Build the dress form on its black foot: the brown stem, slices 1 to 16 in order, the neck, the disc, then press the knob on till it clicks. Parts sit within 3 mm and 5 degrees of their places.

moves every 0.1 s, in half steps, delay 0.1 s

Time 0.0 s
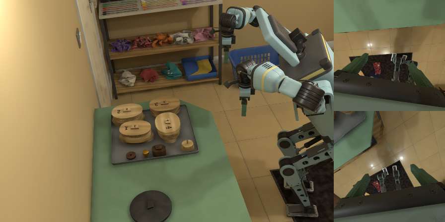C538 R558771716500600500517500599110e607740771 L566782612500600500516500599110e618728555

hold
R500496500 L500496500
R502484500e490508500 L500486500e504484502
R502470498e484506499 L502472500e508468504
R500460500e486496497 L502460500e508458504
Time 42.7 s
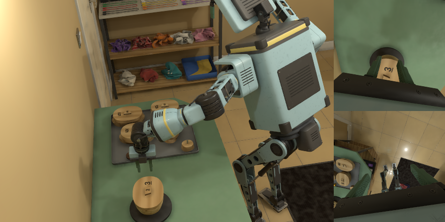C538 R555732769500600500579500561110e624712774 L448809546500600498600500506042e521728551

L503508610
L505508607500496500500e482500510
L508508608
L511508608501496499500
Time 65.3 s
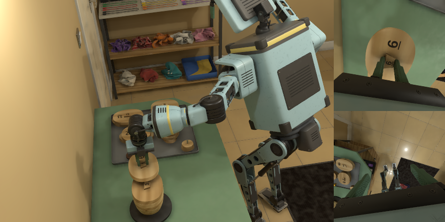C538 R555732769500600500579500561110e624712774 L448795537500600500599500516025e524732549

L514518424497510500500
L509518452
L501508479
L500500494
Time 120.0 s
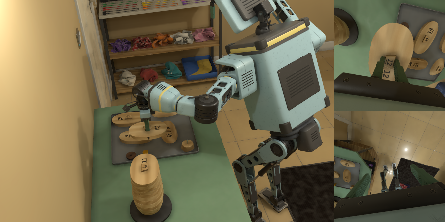C538 R555732769500600500579500561110e624712774 L450786588500600500484500599025e518733551

L489446404499424499500e520482494
L492448401497422500500
L493452400499422501500
L497458398499424501500
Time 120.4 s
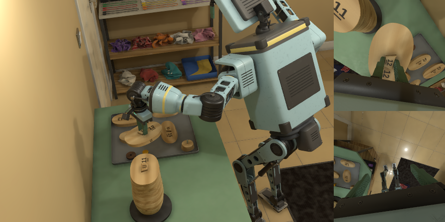C538 R555732769500600500579500561110e624711774 L448774568500600500432500574025e523729550

L502466394500424500500
L505476394500428500500
L507486391497432500500
L510496391497446500500
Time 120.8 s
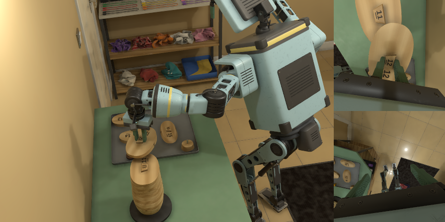C538 R555732769500600500579500561110e624711774 L449767545500600500403500525025e525725550

L512508393499462501500
L512522415499480501500
L509530441
L504522470499500499500
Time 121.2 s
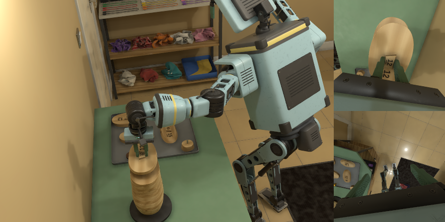C538 R555732769500600500579500561110e624711774 L452768524500600500400500495025e523726551

hold
hold
hold
L501504499
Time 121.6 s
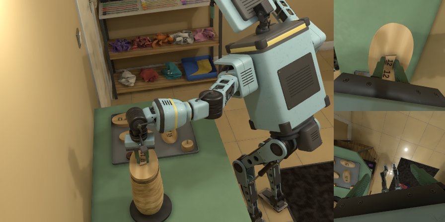C538 R555732769500600500579500561110e624711774 L452771520500600499400500495025e522727551

L501508499
L500512500
L500514500
L500514500
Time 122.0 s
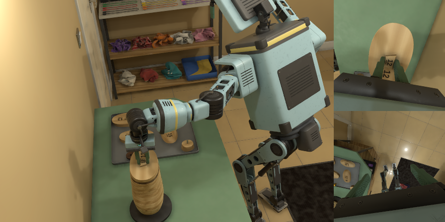C538 R555732769500600500579500561110e624711774 L452773520500600499400500495025e523728550

L500514500
hold
L500502500
hold
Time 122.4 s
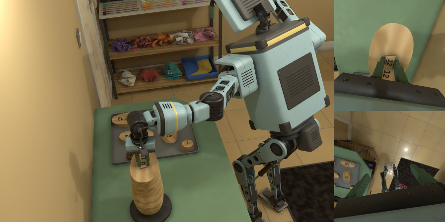C538 R555732769500600500579500561110e624711774 L452775520500600499400500495025e523729550

hold
L499502501500500500517
hold
L500500500
hold
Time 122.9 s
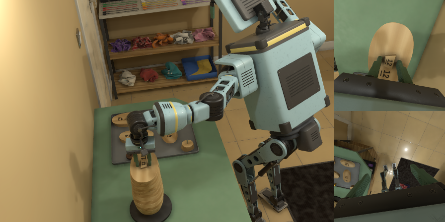C538 R555732769500600500579500561110e624711774 L452776520500600499400500495042e523729550

L499484504
L497458514
L493444538500504500500
L486448571500508500500
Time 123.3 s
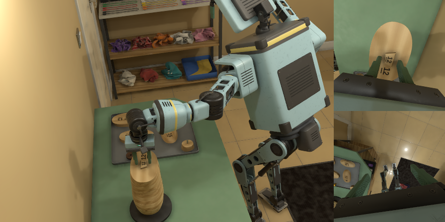C538 R555732769500600500579500561110e624711774 L452771521500600499400500495042e522727551

L479460595500512500500
L473470606500520500500
L473482609500526500500
L474492610500528500500
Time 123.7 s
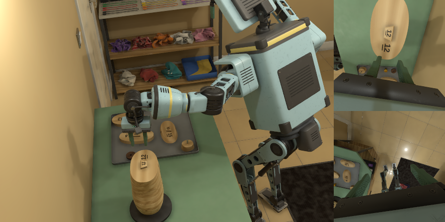C538 R555732769500600500579500561110e624711774 L447762539500600499400500504042e522723552

L476502609500530500500
L476510609501530499500
L474518607503530500500e462518515
L474526607503532500500
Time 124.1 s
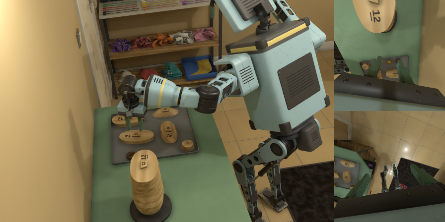C538 R555732769500600500579500561110e624711774 L442762563500600498403500526042e517722554

L474532605500532500500
L476538603500530500500
L476542603500530500500
L476546600500530500500
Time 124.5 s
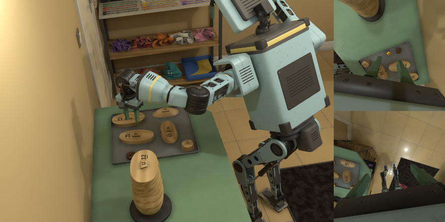C538 R555732769500600500579500561110e624712774 L436769585500600499412500547042e507727559

L476550598500530500500
L477554596501532501500
L479556595503532500500
L480558593500530500500
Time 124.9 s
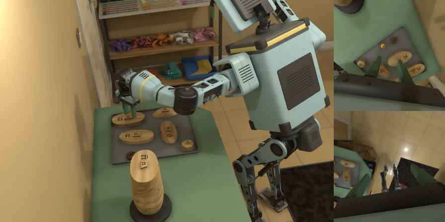C538 R555732769500600500579500561110e624712774 L431780607500600499425501566042e496732567

L479562592500530500500
L479564592501532501500
L477564590501532501500
L480564588500530500500
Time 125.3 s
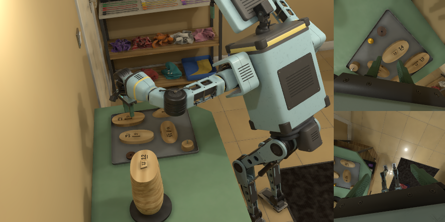C538 R555732769500600500579500561110e624712774 L426793627500600499443500582042e485742578

L480566588500530500500
L480566588500530500500e469548573
L479568589501530501500e472546579
L479568589500530503500e476540581
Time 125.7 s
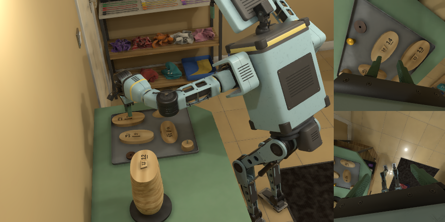C538 R555732769500600500579500561110e624711774 L421807645500600499463501593042e477753593

L481570586499528501500e481544586
L480566585501522501500e487542589
L480572585501516501500
L480576579499510501500
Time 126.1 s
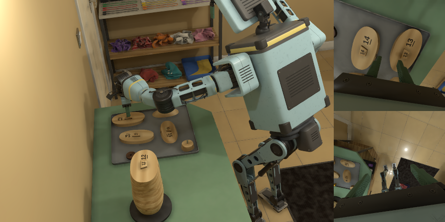C538 R555732769500600500579500561110e624712774 L417822664500600499482501598042e473762612

L484570561500506500500
L491564534
L494544511
L499520501
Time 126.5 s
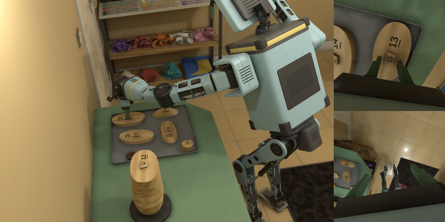C538 R555732769500600500579500561110e624712774 L414837677501600499488501599042e473770630

L500504500
hold
hold
L500500500499500501460
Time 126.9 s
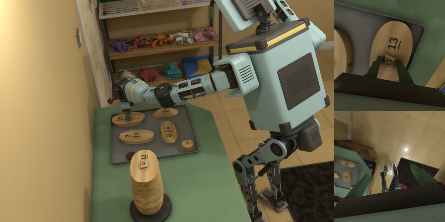C538 R555732769500600500579500561110e624712774 L414840677500600499487501599042e474771631

L500500500499500501460
L500500500500500500465
hold
L500498500
L500496500
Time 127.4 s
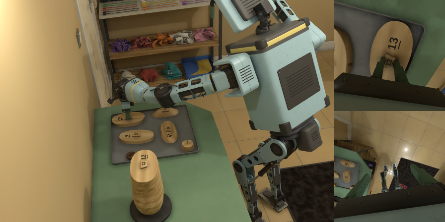C538 R555732769500600500579500561110e624712774 L414840677499600499487501599025e474771631

L500484497
L500464494
L501440479500504500500
L506422455500508500500
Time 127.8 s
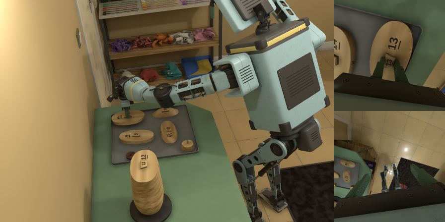C538 R555732769500600500579500561110e624712774 L414835676499600499488501599025e473769629

L510418431501516499500
L512426415501526499500e502456402
L512434407500532500500
L513440402499536499500
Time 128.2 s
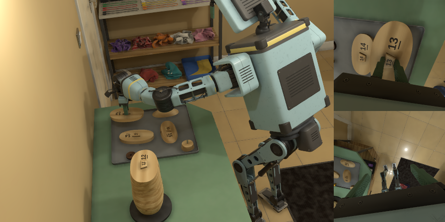C538 R555732769500600500579500561110e624712774 L416818661499600500502500600025e473762612

L514444401499538499500
L513444400501538499500
L512444398501538499500
L513444397499538499500
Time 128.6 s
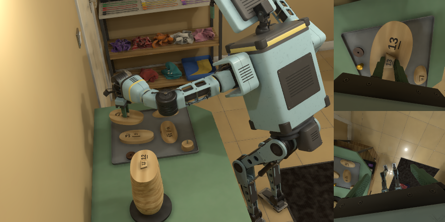C538 R555732769500600500579500561110e624712774 L418806640499600500530500596025e477753593

L514446401499538499500
L513446400500538500500
L512444401500538500500
L513444400500536500500
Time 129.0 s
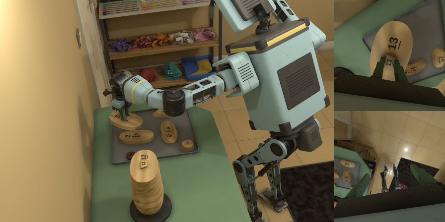C538 R555732769500600500579500561110e624712774 L421794619499600500555500583025e485742578

L513446400499536499500e541468456
L512446401499538499500e543476461
L513446402500538500500e537476466
L513446400500538500500e537478469
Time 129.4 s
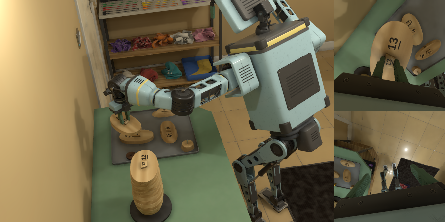C538 R555732769500600500579500561110e624712774 L424782597500600500576500565025e494734568

L513450400500538500500
L513450397499538501500
L514454395499538501500
L514458395499538499500
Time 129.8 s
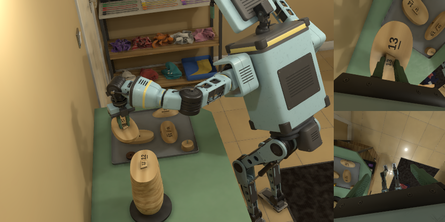C538 R555732769500600500579500561110e624712774 L428771575500600500591500541025e502730562

L513466394499536499500
L513474391500534500500
L513482388499532501500
L514490390499524501500
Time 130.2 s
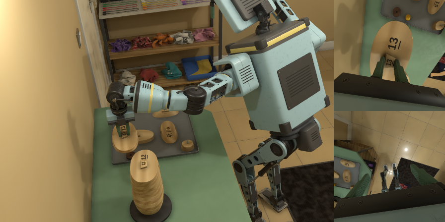C538 R555732769500600500579500561110e624712774 L431765552500600501599499516025e505727560

L513496394497516500500
L510498405
L507500434
L503502472
